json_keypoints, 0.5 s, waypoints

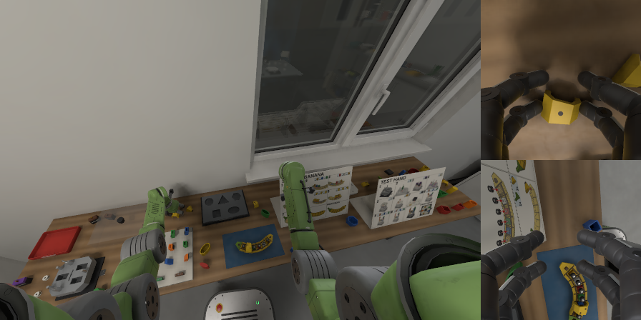R 430 -293 208, -19 -22 -96, -98 0 19, 32, tips 18 -24 147, 18 24 147, -18 25 146, -18 -24 147. L 578 329 19, 17 -1 -98, -9 -100 0, 28, tips 19 24 146, 18 -20 145, -18 -27 146, -18 28 146. Base. Camera 114 -7 919, 68 -7 -73, -10 -100 0
{"right": {"points": [452.0, -266.3, 322.6, 455.3, -293.2, 202.8, 403.9, -293.2, 212.8], "thumb": [18.4, -24.3, 146.6], "index": [18.4, 24.1, 147.0], "middle": [-18.4, 24.5, 146.4], "ring": [-18.4, -24.2, 147.0]}, "left": {"points": [556.9, 330.7, 137.3, 575.6, 305.5, 19.0, 579.9, 353.1, 19.2], "thumb": [18.6, 24.0, 145.6], "index": [18.4, -19.8, 145.2], "middle": [-18.4, -26.6, 146.4], "ring": [-18.4, 27.7, 146.5]}, "base": [0.0, 0.0, 0.000]}

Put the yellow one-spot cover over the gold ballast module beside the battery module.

{"right": {"points": [406.1, -365.5, 334.3, 392.5, -403.2, 218.2, 346.3, -380.7, 228.1], "middle": [-18.4, 24.4, 146.5], "ring": [-18.4, -23.9, 146.3]}, "left": {"points": [555.4, 321.6, 188.9, 574.3, 297.6, 70.6, 578.4, 342.8, 70.8], "thumb": [18.6, 23.3, 145.3], "index": [18.4, -18.1, 144.7], "middle": [-18.4, -18.1, 144.2], "ring": [-18.4, 19.1, 144.8]}, "base": [0.0, -0.1, 0.000]}
